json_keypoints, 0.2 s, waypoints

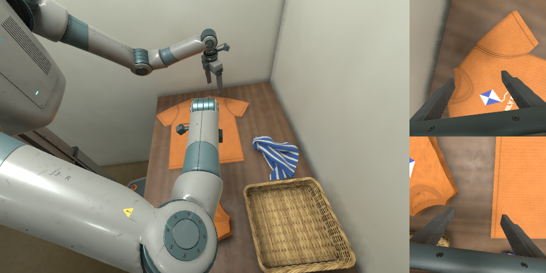R 512 -150 148, 0 0 -100, 33 94 0, 100. L 661 304 126, 2 3 -100, 26 -97 -2, 100. Base. Camera 457 -519 764, 7 61 -79, 96 -27 -12
{"right": {"points": [512.8, -150.8, 267.8, 492.2, -206.9, 147.7, 532.4, -93.8, 147.9]}, "left": {"points": [657.8, 300.1, 245.8, 676.3, 245.9, 124.4, 645.1, 361.8, 127.4]}, "base": [0.0, 0.0, 0.000]}

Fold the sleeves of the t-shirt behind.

{"right": {"points": [521.9, -143.4, 253.8, 492.3, -194.3, 133.9, 550.7, -92.3, 133.8]}, "left": {"points": [656.8, 301.2, 234.0, 684.5, 253.0, 112.5, 639.0, 361.3, 116.0]}}
